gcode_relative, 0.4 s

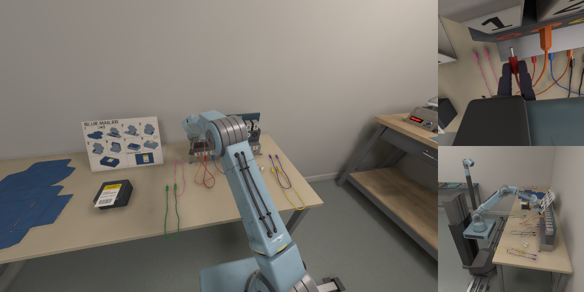R 731 191 155, 45 0 -89, 0 -100 0, 11. Base. Camera 26 170 671, 78 -14 -61, -17 -99 0

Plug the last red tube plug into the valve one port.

G91 G1 X4.0 Y0.4 Z-1.3 A0.0 B0.0 C0.0 S0.0
